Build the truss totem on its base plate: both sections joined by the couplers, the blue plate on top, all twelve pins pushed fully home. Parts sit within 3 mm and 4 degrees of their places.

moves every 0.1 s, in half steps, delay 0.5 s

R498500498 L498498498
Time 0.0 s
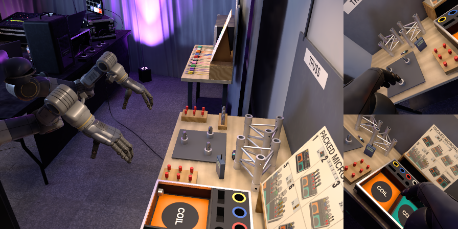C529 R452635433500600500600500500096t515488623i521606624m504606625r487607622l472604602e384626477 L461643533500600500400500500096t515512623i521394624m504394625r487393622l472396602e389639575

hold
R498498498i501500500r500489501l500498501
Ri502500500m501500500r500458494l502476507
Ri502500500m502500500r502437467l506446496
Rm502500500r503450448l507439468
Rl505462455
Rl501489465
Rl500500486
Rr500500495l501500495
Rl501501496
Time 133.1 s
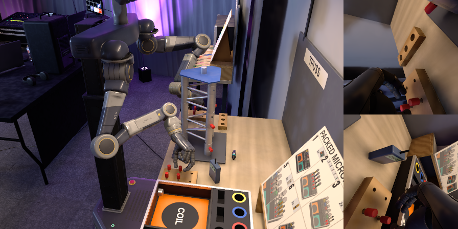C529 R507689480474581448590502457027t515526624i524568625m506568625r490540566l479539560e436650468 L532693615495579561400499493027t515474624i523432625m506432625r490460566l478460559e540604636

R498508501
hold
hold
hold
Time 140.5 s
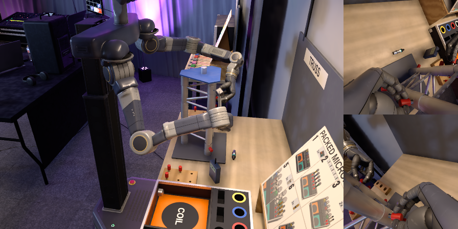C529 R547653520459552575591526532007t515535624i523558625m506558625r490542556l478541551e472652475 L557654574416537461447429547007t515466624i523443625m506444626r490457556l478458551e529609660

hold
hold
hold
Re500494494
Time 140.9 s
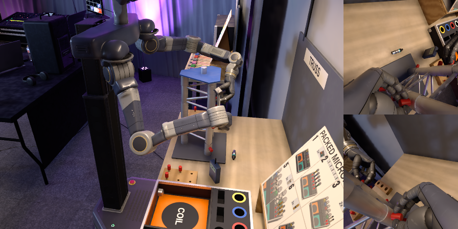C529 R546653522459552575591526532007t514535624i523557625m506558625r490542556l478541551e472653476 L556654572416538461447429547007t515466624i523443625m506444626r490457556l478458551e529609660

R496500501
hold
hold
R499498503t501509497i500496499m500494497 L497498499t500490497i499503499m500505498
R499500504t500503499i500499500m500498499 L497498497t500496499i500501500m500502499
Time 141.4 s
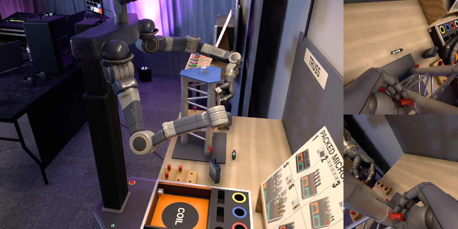C529 R546653522459552575591526532007t514535624i523557625m506558625r490542556l478541551e472652476 L556654572416537461447429547007t515466624i523443625m506444626r490457556l478458551e529609660

Rt500499500i500501500m500501500 Lt500501500i500499500m500499500
Rt500499500i500503500m500502500 Lt500502500i500498500m500498500
Rt500497500i500504500m500503500 Lt500503500i500497500m500497500
R498498501t500496500i500505500m500504500 L498498501t501504500i500496500m500496500
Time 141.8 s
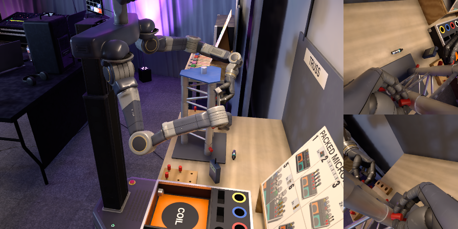C529 R546653522459552575591526532007t514535624i524557625m506558625r490542556l478541551e472652475 L556654572416537461447429547008t515466624i523443625m506444626r490457556l478458551e529608660

R502496493t501493500i500507500m500509500r500498503l501498502 L504498505t501507500i500492500m500490499r500500503l500501501
R504496484i500506500m500507500r500498506l500498505 L510498512t500505499i500493500r500502506l501502505
R507496475498500501500r500498506l500498505 L517496520501500497500t500502500m500495500r500501504l500502504
R506496467496502499500t500499500r500500503l500500502 L519496528505500496500i500498500r500502505l501501506
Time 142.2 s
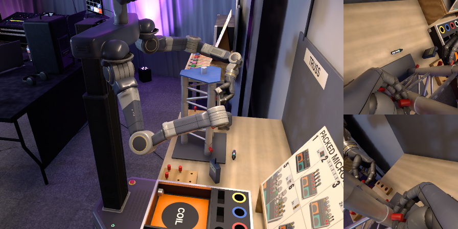C529 R546653522459552575591526532012t514532625i524560625m506560625r490542556l478541551e472652476 L556654572416537461447429547012t514469625i523441625m507441626r490457556l478458551e529609660

R498500467487504498500i500501500r500500502l501500502 L513502534510500493500r500501504
R487510471479506498500r500500502 L501510537515498489500r500502503l501500504
R474516477472506498500 L487516540522496485500r500500502l500500502
R466522483468508497500r500500502l500500502 L479522540528494481500r500500502e484458530
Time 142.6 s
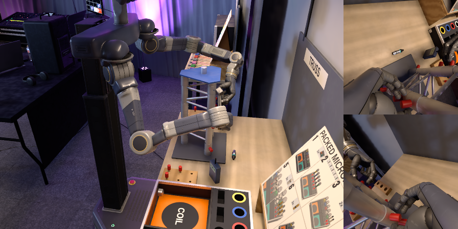C529 R548653518459552575591527531026t515526625i524567625m506568625r490540562l478539556e473651474 L559653575416539462446429546027t515474624i523433625m507432625r490458561l478460555e529608660

R464524486463510497500r500500502 L474524539531496480500e484452528
R466524483463508497500l500500502 L474524537531496480500
R466524483463508497500 L476524537530494480500
R464526486463508497500e468506499 L476524537529494479500
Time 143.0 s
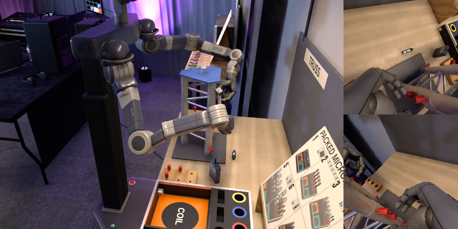C529 R545656512463565566593530522027t515526625i524568625m506568625r490540564l479539557e470650472 L559657583421551466439429535027t515474625i523433625m507432626r490460565l479461559e527604664

R464526486463508497500 L474524537531496478500
R464526486463510497500 L471524536531496480500
R466526485464510499500 L473526535530494480500
R466528485464508499500 L476526537530494480500
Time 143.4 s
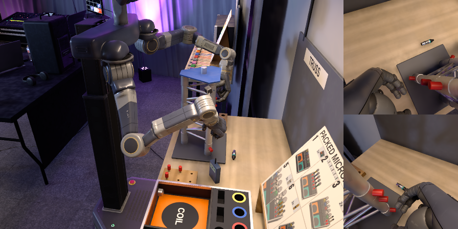C529 R537662507469582548595532507027t515526625i524568625m506568625r490540566l479539560e463653472 L555663592432569477427434516026t515474625i523433625m507432626r490459566l478461559e523595670

R466528485463508497500 L476526537531496480500e509462482
R466526485465510496500 L473526535531496480500e515466474
R464528486464510499500 L473526534530496480500e517478474
R464530486464508499500 L473526535530494480500e522490468
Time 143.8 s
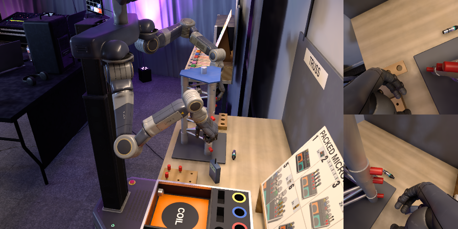C529 R531668504473592529595530493027t515526625i524568625m506568625r490540566l479539560e456655473 L550669600443581490418443501026t515474625i523433625m507432626r490459566l478461559e521586671

R466528485463508497500 L474528537531494480500
R466528485463510497500e469500501 L473528535530496480500
R467528487463510497500e474492489 L473528535530496480500
R466530485463508497500 L475528535531494480500
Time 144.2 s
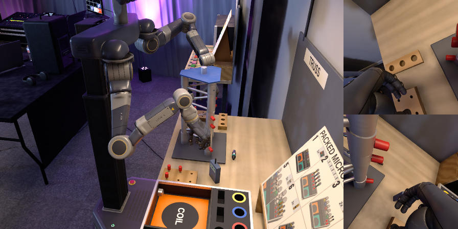C529 R524675500476597505595524479027t515526625i524568625m506568625r490540566l479539560e449658477 L545675609456589508411457487026t515474625i523433625m507432626r490459566l478461559e524579667

R466530485464508499500 L475528535531494480500e532552461
R467532487466508498500 L475530533530496480500e523570474
R472534490470508499500 L477532528524496484500e520564471
R479534492477506499500 L484534522519496488500
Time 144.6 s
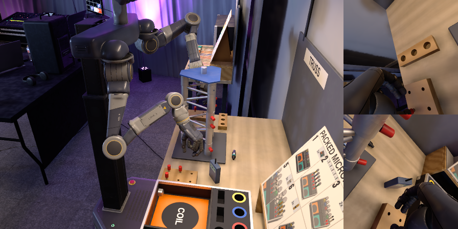C529 R517681496478595480593514466027t515526625i524568625m506568625r490540566l479539560e442659478 L540681618469591528406476475026t515474625i523433625m507432626r490459566l478461559e529581660

R486536494485504500500 L491536513512498492500
R492536496494502500500 L494536506
R496528499 L497526503
R496518501 L498516501
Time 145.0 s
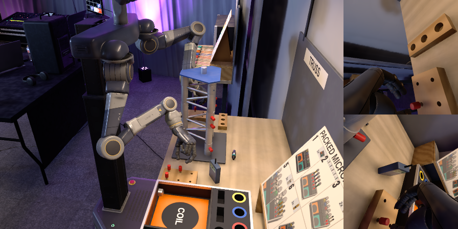C529 R510688492478588458591503458027t515526625i524568625m506568625r490540566l479539560e440655473 L536688625481587546405495469026t515474625i523433625m507432626r490459566l478461559e535593653

R498508501 L498508501
hold
hold
hold
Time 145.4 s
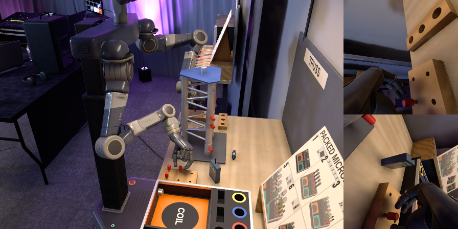C529 R508695491477585452590500457027t515526625i524568625m506568625r490540566l479539560e440654472 L535695627483585550405500468026t515474625i523433625m507432626r490459566l478461559e536601649

Rt500506500i500496500m500495500 L497498499t500494500i500504501m500506500
L497498497
Rt500506500i500496500m500495500 L495498497500498500500t500494500i500505500m500506500
Rt500505500i500496500m500495500 Lt500495500i500507500m500506500
Rt500505500i500496500m500495500 Lt500495500i500507500m500506500
Rt500505500i500496500m500494500 Lt500495500i500506500m500506500
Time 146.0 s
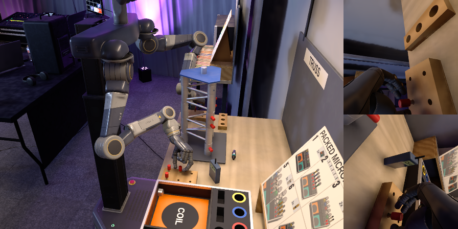C529 R508696491477585452590500457025t515527625i524567625m506567626r490540566l479539560e440654472 L535696627483585550405500468024t515473625i523433625m507434626r490459566l478461559e536602649

Rt500505500i500495500m500494500 Lt500498499m500502499
Rt500501500i500501500m500497500 Lt500493498i500503499m499503498r500500499
Rt501506498i499498499m500498498 Lt501488496i499505498m499505497r500500497l500500498
R498498501t501511496i499497498m500497497r500501498l500500498 L500498500t501486495i499506497m499506497l501500497
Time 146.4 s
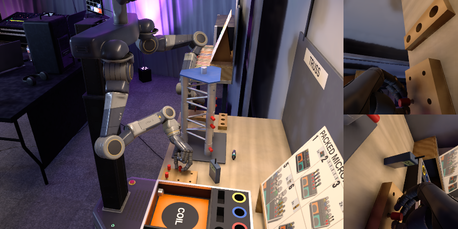C529 R508696491477585452590500457013t515533625i524562625m506561626r490540566l479539560e440654472 L535696627483585550406500467012t515467625i524440626m507440626r490459566l478461559e536602649

R498490501t501512496i499495499r500500497l501500497 L498490501m500506497r500500497
R498478501m500496498r500500497 L498478501t501488496r500500497l501499498
R501462502t501509497i499494498m500495498r500500497l501501497 L500460500498500501500l501500498e499464504
R503448503504498501500r500500497 L503446497496500501500r500500497l500500498
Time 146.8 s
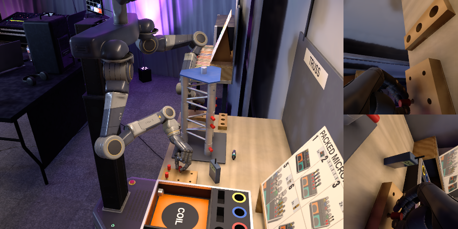C529 R508696491477585452590500457009t515534625i524561626m506557626r490540566l479539560e440654472 L535696627483585550406500467009t515466625i524443626m506442626r490459565l478461559e536602649

R508444504512494498500i499494498r500500497l500500498e496506508 L507442489489502505500
R514446504520490496500t501510497r500500497l500500498 L513442481481502512500r500499497l500500498
R521448506527488494500l500500498 L520442477474502516500
R523452507531486492500r500501497l500501498 L525446473470502518500r500499498l500499498
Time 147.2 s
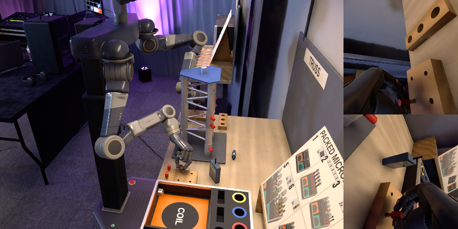C529 R508693491477585453590500457007t515537624i524561626m506558625r490540563l479539557e440654472 L535693627482585550406500467007t515465624i524443625m506442626r490460562l479460556e536598650

R525454507534484494500t501511496i499493498l500501498 L527448471468504518500
R525454507534484494500 L526446469466504519500r499499498e449476558
R525454507534486494500r499501499l500501499 L526446469466502519500e452500555
R526454509534486494500 L527448471468502518500r500499499l500499499e461510543
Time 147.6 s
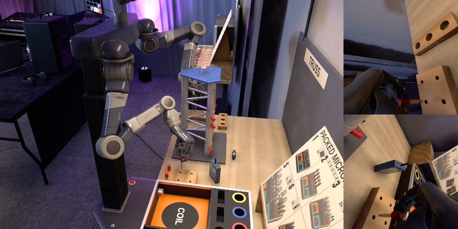C529 R511681492481590461592503462007t515537624i524561625m507557625r490540559l479540554e439655473 L537680623477589541406490468007t515465624i524443625m506442626r490459559l479460554e531585659

R527456506534484494500 L525448471468504518500e469532537
R527456506533484492500t501509497r500502499 L524448470468504518500e478540530
R527456506533486492500 L524450470466502519500
R525456507534486494500 L526450469466502519500
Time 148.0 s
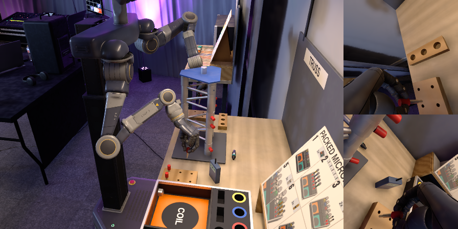C529 R518671494489598484596507474006t515538624i524561626m507557625r490541557l478541552e439657476 L543669616465592519408470476007t515465624i524443625m506442626r490458557l478459552e520579671

R525456507536486493500 L527450471468504518500
R527458506536484493500 L525450471468504518500
R527458506534484494500 L524450470468502518500
R526456509534486494500 L524452470468502518500
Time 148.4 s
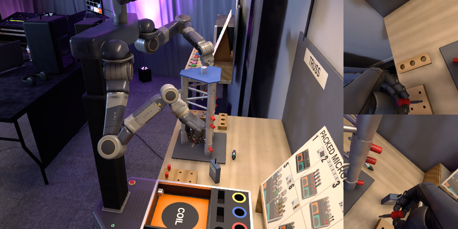C529 R524662497494600508599507487006t515537624i524561626m507557625r490543556l478542551e444655473 L548657608452588498413452487007t515465624i524443625m506442626r490458556l478458551e515585677

R526456509536486493500e515496495 L524452468468504518500e522520483
R528458508536484493500e525492492 L524452468468504518500e523518478
R528458508534484494500e530490489 L524452468468502518500e526520475
R528458508534486494500 L524452468468502518500e525524473
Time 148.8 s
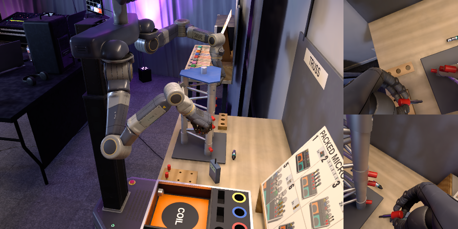C529 R531652499496594533600504500006t515537624i524561626m507556625r490543556l478542551e449653469 L554646601440577478421439503007t515465624i524443625m506442626r490458556l478458551e516591677

R528458508533486492500 L524452468468502518500e528524468
R526460509534484494500 L520456469470502518500e526520469
R526460509534484494500 L512464471476502516500e521516473
R528460510534486494500 L504474474482502510500e516512478
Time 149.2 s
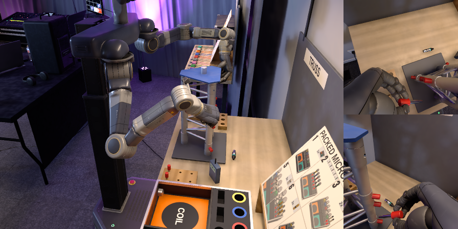C529 R537642502495583556599497512006t515537624i524561626m507556625r490543556l478542551e454650467 L559634593429560463430431521007t515465624i524443625m506442626r490458556l478458551e521595672

R528460510534486494500 L496484480489502505500
R524462511532486494500 L493494490
R517470516525490494500 L492498496
R510480518520494496500
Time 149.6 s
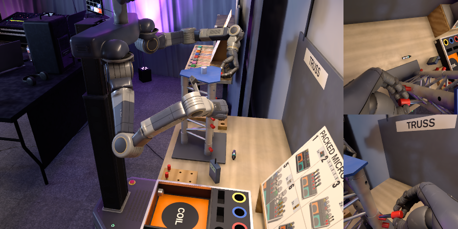C529 R543633504491567574597488522006t515537624i524561626m507556625r490543556l478542551e461648466 L564624586422540453441429538007t515465624i524443625m506442626r490458556l478458551e526600666

R501488516510496499500t502509497i498492497
R496494514504498499500
hold
hold
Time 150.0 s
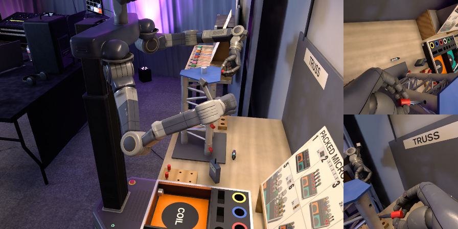C529 R549624507485548587593478528006t515537624i524561626m507556625r490543556l478542551e469647468 L564621582420534451444430544007t515465624i524443625m506442626r490458556l478458551e527601665

hold
R496502501503502501500 L497498499
R493504504509504503500 L497498497502504499500
R492504507511504503500 L494498495502506499500
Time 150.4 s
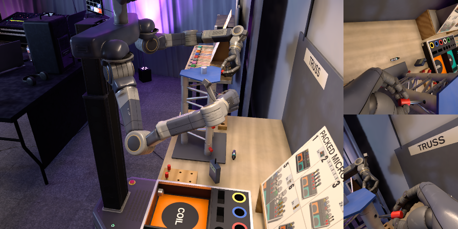C529 R550621510483542589592474529006t515537624i524560625m507556625r490543556l478542551e470648469 L563621582420534451444430543007t515465624i524443625m506442626r490458556l478458551e527601665

R492502509507502502500 L493498492
R493500511 L491500490
R493500513 L489500491
R493500513 L489498493
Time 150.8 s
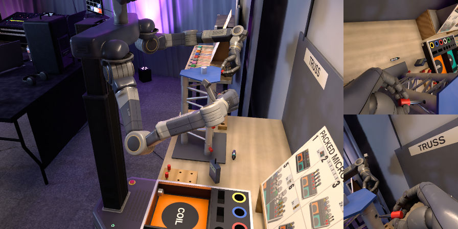C529 R550622511484539591593475527006t515537624i524560625m507556625r490543556l478542551e469649471 L563621582419534452444429544007t515465624i524443625m506442626r490458556l478458551e528600664

R493498511 L492498494
R493498511 L491500492
R495500510 L489500491
R495500510 L489498491
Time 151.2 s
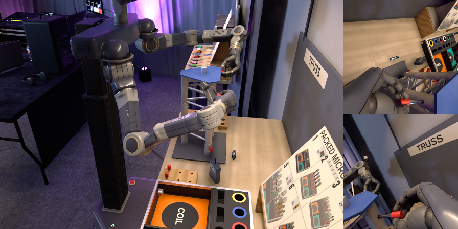C529 R549622513485536592593475525006t515537624i524560625m507556625r490543556l478542551e467652472 L562621580418534454445429544007t515465624i524443625m506442626r490458556l478458551e528600664

R493498513 L491498492
R493498513 L491498492
R495498510 L491498492
R495498510 L491500492
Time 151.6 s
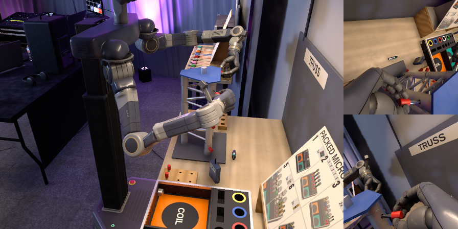C529 R548622515485536592593475525006t515537624i524560625m507556625r490543556l478542551e467652473 L561621578418534453445429544007t515465624i524443625m506442626r490458556l478458551e528601664

R493500513 L489500493
R493500513 L489498491
R493498511 L489498493
R493498511 L491500492
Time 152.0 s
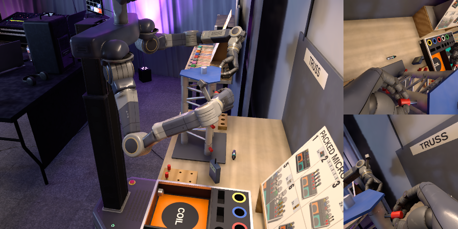C529 R547622517485536592593475525006t515537624i524560625m507556625r490543556l478542551e466653474 L559621576418534453445429544007t515465624i524443625m506442626r490458556l478458551e528601664

R495500510 L491500492e503494497
R495500510 L491498492
L492498496
Rm499498499
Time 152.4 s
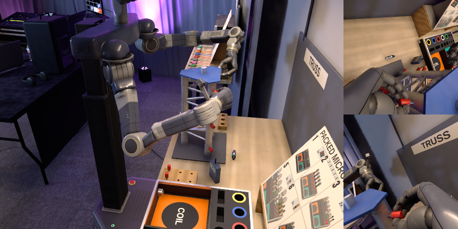C529 R546622520485536592593475525006t515537624i524560625m507556625r490543556l478542551e466654475 L557621574418534453445429544007t515465624i524443625m506442626r490458556l478458551e528602663

hold
hold
R499498503t502506498i499495498 L497498499t501493498i499504499m500505498
Rt500501500i500499500m501500500 Lt500498500i500501500m500501500
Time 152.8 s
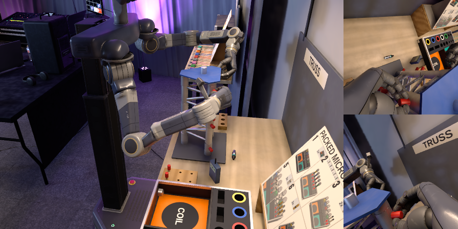C529 R545622522485536592593475525006t515537624i524560625m507556625r490543556l478542551e465655476 L556621573418534453445429544007t515465624i524443625m506442626r490458556l478458551e528601664

Rt500499500i500501500m500501500 Lt500501500i500499500m500499500
Rt500498500i500503500m500503500 Lt500502500i500497500m500497500
Rt500497500i500504500m500504500 Lt500503500i500496500m500496500
Rt500494500i500505500m500508500r500499501l500500501 Lt500505500i500494500m500494500r500500501l500500501
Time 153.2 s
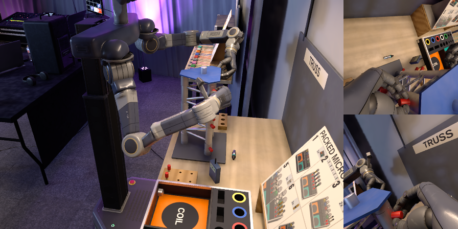C529 R545622522485536592593475525006t515537624i524560625m506556625r490543556l478542551e465655476 L556621573418534453445429544007t515465624i524443625m506442626r490458556l478458551e528601664

R500498494t500492500i500505500m500509500r500498504 L503498503t500507500i500492500m500493500r500500503l501502503
R502498485i500503500r500499503l501498505e502492487 L510498512t500505500r500501503l501503504
R506498473r500498506l500499503 L517498520501500497500r500502507l501502505
R507498462496502501500r500499504l501497504 L521500529503500495500l500501504
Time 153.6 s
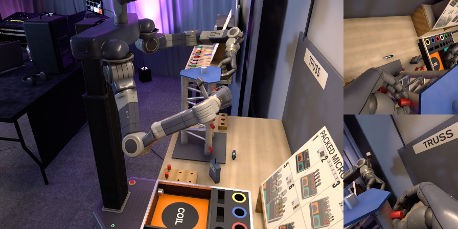C529 R546622522485536592593475525010t515535624i524563625m506558625r490543556l478542551e465655476 L556621572418534453445429544012t515467624i524441625m506440626r490458556l478458551e528601663

R504504459490506501500r500500504l501498503 L523510535506500492500i499500500m500500499r500500504l500500503
R498516461482510503500r500500502l501499503 L518522538512502486500r500500502
R493524464475512506500r500500502 L510534539516502478500r500500502l500500502e490482516
R490530468471514507500r500500502 L504540541518502471500
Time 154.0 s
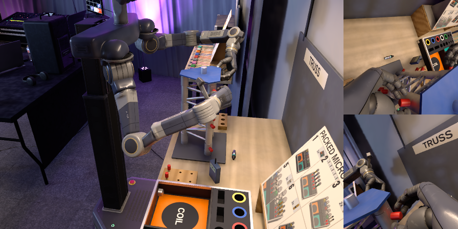C529 R547622519485536592593475525026t514527624i524568625m506567625r490541560l478540555e466654474 L558621575419535453444429544026t515474624i524433625m506432626r490459560l479461555e528601663

R490532468468514506500r500500502l500500501 L502544541520504471500
R490532468466516506500 L504546539522504470500
R491534469467516508500e480486481 L504548539522502470500
R491534469467516508500 L504546541520502471500
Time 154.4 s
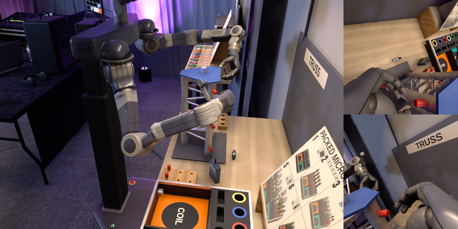C529 R547625511489544589595479522026t514526624i524568625m506568625r490541564l479538558e464651470 L563624582422544456439431540026t515474625i523432625m506432625r490459565l479461558e527598666

R491534469467514508500 L502546541520502471500
R491534469469514508500 L502548539522502470500
R491534471468516506500 L502546539522502470500e479490521
R491536471466516506500 L504546539520504471500e479490521
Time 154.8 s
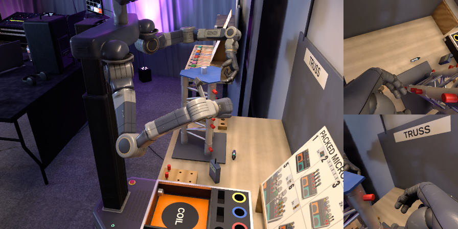C529 R546633503496564577598489515026t514526624i524568625m506568625r490541566l479539559e460649467 L565636591433567467426441532026t515474625i523433625m506432625r490460566l478461560e522597672

R491536469467514508500 L502548539520504471500
R491534469469514508500 L502550539522502470500
R491534471469516508500 L501550537522502470500
R493536471466516506500 L501548537520502471500
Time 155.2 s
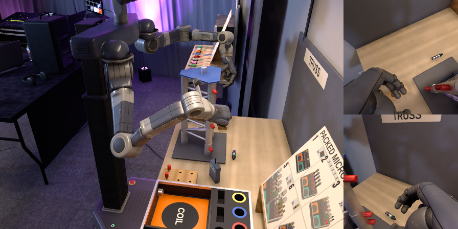C529 R544641496499580559600498505026t514526624i524568625m506568625r490541566l479539559e456648465 L566647600450584480414455525026t515474625i523433625m506432625r490460566l478461560e516595677

R493536471466516506500 L502548539520502471500
R493536471469516508500e493494498 L502548539522502470500
R493536471469516508500e495494497 L503548537520502471500
R493536471466514506500e497498499 L502544533517502474500
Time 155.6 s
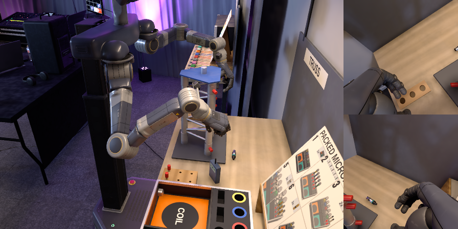C529 R543650488500592538600503493026t514526624i524568625m506568625r490541566l479539559e454648464 L568658609470595496406471521026t515474625i523433625m506432625r490460566l478461560e511595681

R491538471467514508500 L501532525515502481500
R492538469467516508500 L501518516511502488500
R493538471467516508500 L500508506505502494500
R493538471469516508500 L499502503
